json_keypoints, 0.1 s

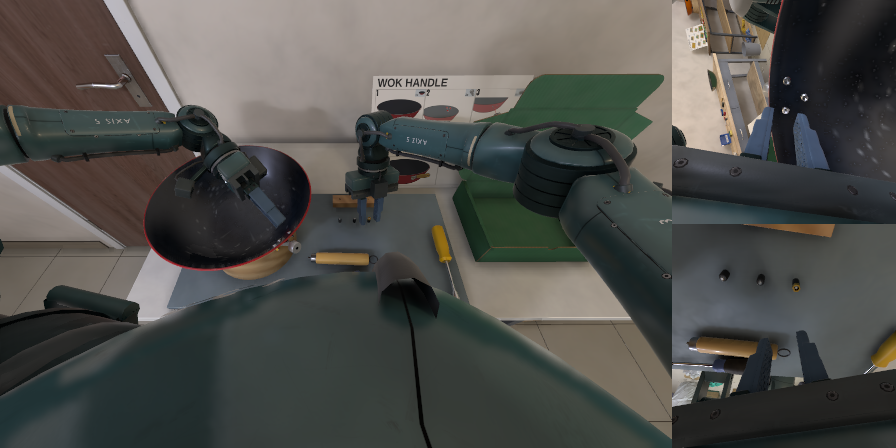R 464 8 882, -33 -10 -94, 52 -85 -9, 29. L 338 179 997, -40 -75 -53, 40 38 -84, 24. Base. Head 12 55. Camera 100 15 1363, 56 12 -82, 21 -98 0
{"right": {"points": [503.1, 20.3, 995.2, 451.4, 29.2, 884.5, 476.6, -12.5, 880.2]}, "left": {"points": [386.8, 268.2, 1060.4, 347.3, 186.9, 978.4, 329.6, 170.3, 1015.4]}, "base": [0.0, 0.0, 0.000], "head": [0.210, 0.961]}

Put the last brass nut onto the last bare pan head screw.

{"right": {"points": [512.6, 17.6, 990.5, 475.8, 22.9, 873.8, 507.3, -14.6, 872.5]}, "left": {"points": [386.8, 268.1, 1060.5, 347.3, 186.7, 978.6, 329.7, 170.1, 1015.6]}, "base": [-0.2, 0.0, 0.000]}
